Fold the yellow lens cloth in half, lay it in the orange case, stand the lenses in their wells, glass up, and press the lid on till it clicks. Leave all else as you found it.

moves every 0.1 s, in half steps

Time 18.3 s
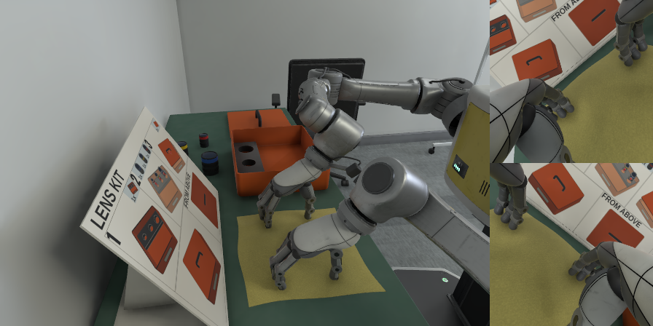C529 R522615387498600500401498485084t510501634i525601636m506601635r489602631e559562479 L525615348499600500600501502084t511499634i525399635m506399635r489399631e595577270

hold
R502502501 L502502501
Rt500503500m500499500r500497500
R502502501t500508500i500497500m500498500r500495500
Rt500509500i500496500m500497500r500495500 L502502501
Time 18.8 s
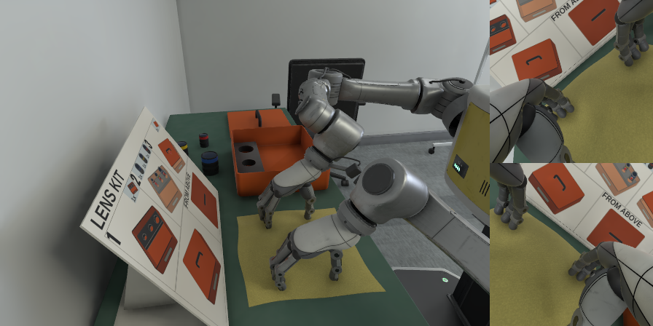C529 R522616387498600500401498484082t511502634i525599636m506601635r489598631e559562479 L525616347499600500600501502084t511499634i525399635m506399635r489399631e595577270

R502502501t500508501
Rt500506500m500496500r500497500
Rt500505500r500497500
Rt500503500
Rr500498500
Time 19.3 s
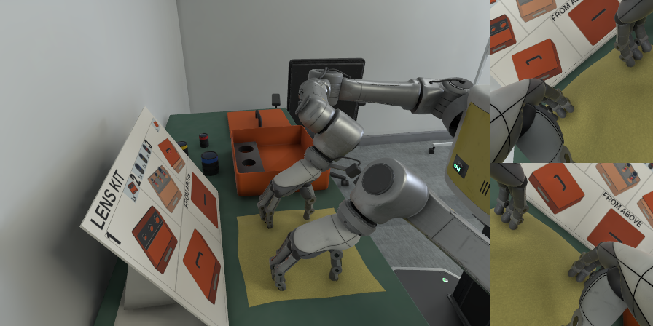C529 R522616387499600500401499484078t511504634i525597636m506598635r489594631e559562479 L525616347499600500600501502084t511499634i525399635m506399635r489399631e595577270

hold
Rt500502500i500501500 Lm500500501
Lt500498500i500503500m500503500r500503500
Rm500499500r500502500 Lt500492500m500502500r500506500
Rt500503500i500498499m500498500r500503500 Lt501479500i500510501m500506500
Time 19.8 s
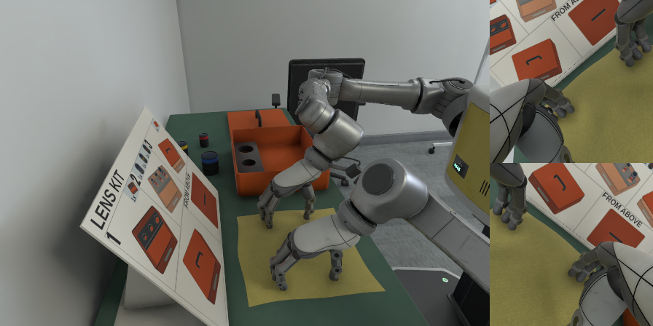C529 R522616387499600500401498484078t511503634i525598636m506597635r489594631e559562479 L525616347499600500600501502081t511498633i525402635m506399635r489403631e595577270

Rt500507501i500499500r499500500 Lt502465497i499517500m500511499r500504500
R502502501500500500500t501520500i500492500m500494500r500498500 Lt503456493i499523499m500515499r500503500
Rt502534497i499484500m500490499r500497500 L500504500498500499500t503463492i499520497m500514499r500506500
R500502500500500500500t504544492i499479499m500487499 L502504501t497517502i501498499m500502501r500506500
Rt503539490i499480497m500486498r500496500 Lt494531505i501490500m500495501r500502500
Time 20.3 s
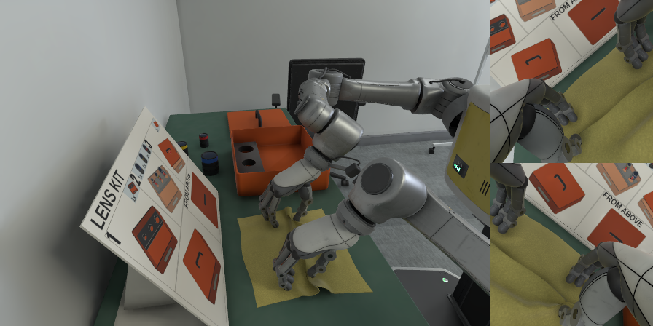C529 R522616387499600500401499484029t517538630i524582635m506585634r489592631e559562478 L525616347499600500600501502034t516468632i524420634m506416634r489410631e595577270

R502502501500500500500t501520494i499484497m500486499r500493500 Lt496523505i501493501m500500501r500506500
Rt498500501i500490498m500489499r500490500 L502502501500500497500t498513501i501493501m500498501r500502500
Rt497493504i500498500m500495500 Li501499501m500503501r500504500
Rt496483505i501506501m500503501r500498500 Lt499507500r500501500
Rt496481505i501507502m500504502r500497500 Lt500498500i500503500m500504500r500503500
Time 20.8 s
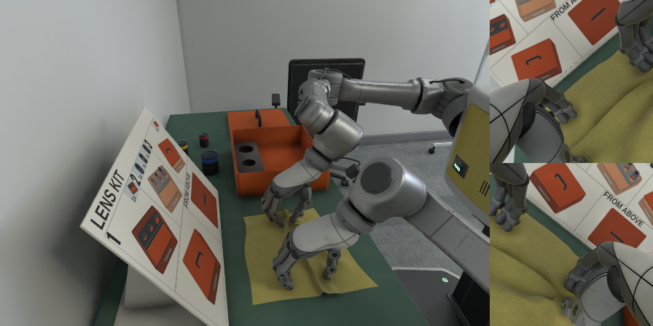C529 R522616387499600500401499484020t517538631i524572634m506575634r489583631e559563478 L525615347499600500600501502057t513486634i525414636m506413636r489414631e595577270

Rt496478504i501511502m500508502r500501500 Lt500494500m500502500r500505500
R502500501501500498500t498489502i501506502m500503502r500496500 Lt501481498i499510499m500505499
R502502501t498489501i501507501m500504501r500499500 Lt503468493i499518497m500510498
Rt499495501i501502501m500500501r500496500 L504504501501500496500t504461487i498525494m500514497r500503500
Rr500498500 Lt503470488i498524494m500513497r500506500
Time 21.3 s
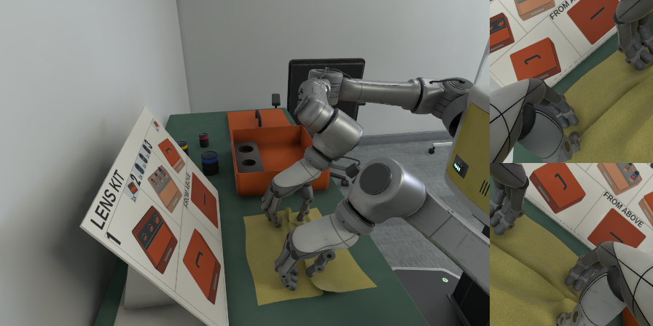C529 R522616387500600500401500484040t514522634i525578635m506579635r489579631e559562478 L525616348501600500600499502004t519449626i524434632m506424633r489420631e595577270

R500504503498500499500t501504500i500498500m500497500r500497500 Lt500485494i499515496m500511498r500509500
Rt501507499i500497499m500498499r500495500 Lt495528510i501489504m500499503r500503500
R502502501t502521495i499489497m500494498r500494500 Lt495526510i501491504r500501500
R502502501501500498500t504535489i498482495m500490497 L500496503t496519507m500495502r500502500
R500498500t504537486i498480494m500489497r500497500 L499496502t500499500i501497501m500498501r500506500
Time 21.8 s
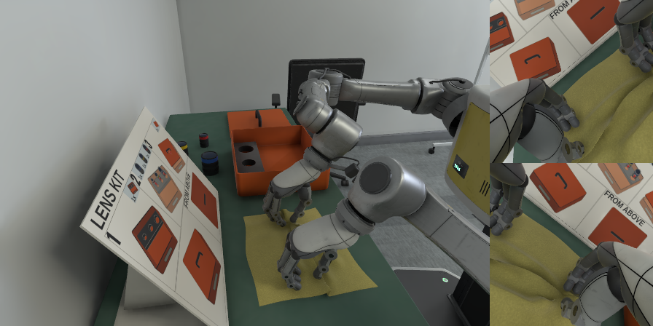C529 R522616387501600500401501484004t518547628i523564632m506570633r489572631e559563478 L526616348501600500600499502023t516468634i524431634m506427635r489426631e595577270

Rt502525489i499485495m500490497r500496500 L499496502500500497500t501490498i500501500m500501500r500507500
R502494501t500515493i499488496m500492498r500495500 L502496501t502481495i500507498m500505499
Rt499510496i499487496m500494499r500494500 Lt503473490i499513496m500508498
Rt499511495i498485495m500495500r500495500 Lt503471486i498517494m500510497
R503498502t499511495r500495500 Lt502479489i498513495m500508497r500502500
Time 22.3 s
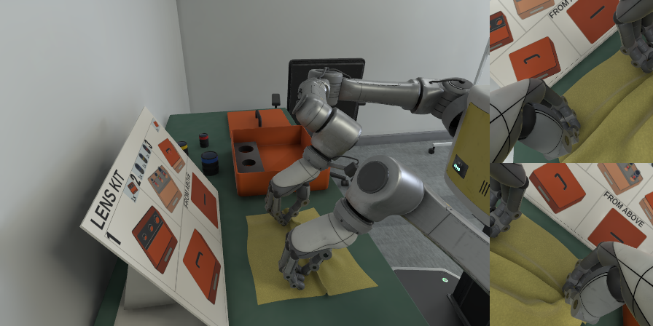C529 R522615387501600500401501484000t520556626i524562633m506560631r489565631e559562478 L525615347502600500600498502000t520445627i524437633m506437632r489432631e594577271

R503498502500500497500t496480509i501505502m500506504r500499500 Lt497517507i501496503m500497503
Rt496483508 Li501498502m500497503
R502498501500500500500t498495504i500497499m500502502r500498500 Lt498505503i500502500m500498502
R502500501t501513495i499490497m500495499r500497500 Lt499508502i500500501m500501501
Rt499494502i500499501m500500501r500501500
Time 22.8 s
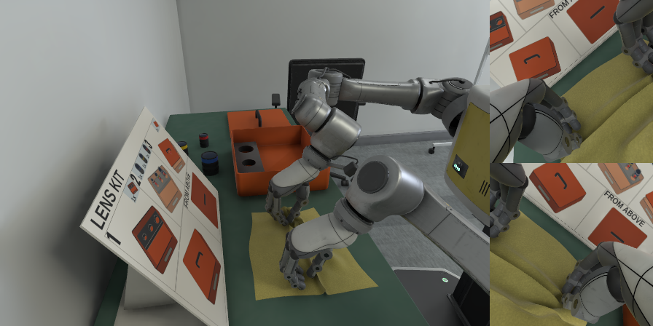C529 R522615387502600500401502484000t519549631i524560633m507563634r489562631e559562478 L525615347502600500600498502007t517459633i524436635m506435635r489434631e594577271

Rt498488503r500503500 Li501498501
Rt497485503
Rt499494501
Rt500502500i500498500m500498500r500498500 Lt500497500i500503500m500503500r500502500
Rt501506500i500495500m500495500r500495500 Lt501495500i500505500m500506500r500505500
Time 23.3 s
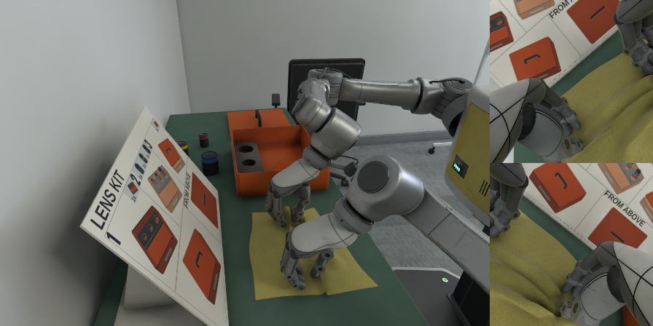C529 R522615387502600500401502484011t516537634i525563636m506564636r489564631e559562478 L525615347502600500600498502010t516462634i525436636m506437636r489435631e594576271

Rt501506500i500495500m500495500r500495500 Lt501495500i500506500
Rt501505500i500494500m500495500r500495500 Lt501495500i500507500m500506500r500505500
Rt501504500i500494500m500494500r500495500 Lt501496500i500507500m500506500r500505500
Rt501504500i500494499r500495500 Lt501496500i500508499m500506500r500505500
Rt501504500i500493498m500494499r500494500 Lt501496500i499507498m500506499r500505500
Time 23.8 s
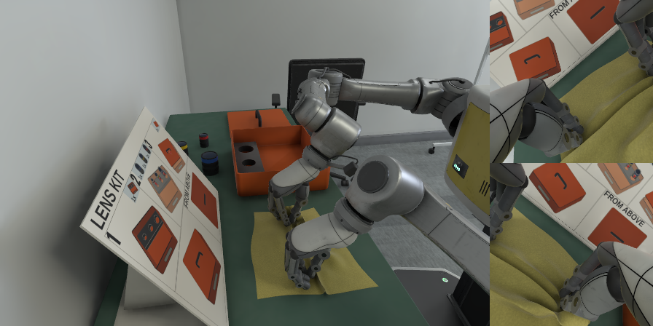C529 R522615387502600500401502484000t517543635i525555636m507557636r489556632e559562478 L525615347502600500600498502000t517456635i526445636m507446636r489443631e594576271

Rt501505500m500494499r500494500 Lt501495500r500505500
Rt501506500 Lt501493499r500505500
R502498501i499499500m500499500 Lt501493498i499504499
Rt501509497i498496499m500498499 Lt501488496i498506498m500504498
Rt502513495i498492497m499496498 Lt502487495i498507497
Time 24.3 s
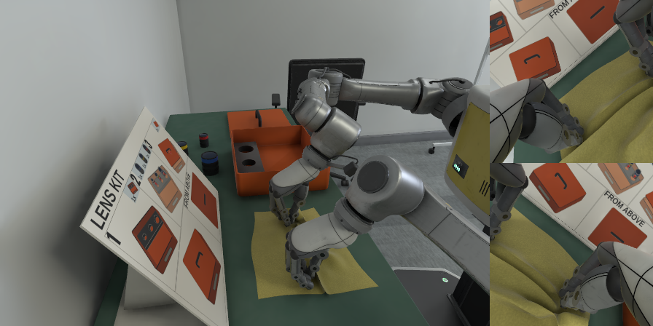C529 R522615387502600501401502484000t518545635i525555636m507553636r489551632e559562478 L525615347502600500600498502000t518455635i525446636m507448636r489449631e594577271

Rt501512495i498491497 Lt501488496i498508497m499504498
Rt501512496 Lt501489496
Rt501512496 Lt501489496
R503496502t501512496 L502496501t501489496
Rt501512496 L502494501t501489496
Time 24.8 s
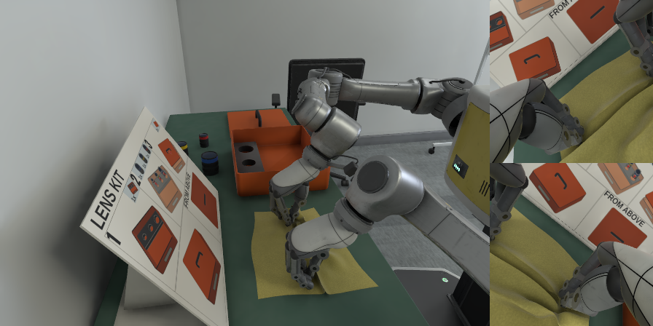C529 R522615387502600500401502484000t518546635i526554636m506552635r489551632e559562478 L525615347502600500600498502000t518455635i526446636m506448635r489449631e594576271

R502490501t501512496 L503490502t501489496
R503484500t501512496 L502484504t501489496
R503474500t501512496 L502474504t501489496
R503468500t501512496 L502466504t501489496
R502466501t501512496 L502464504t501489496
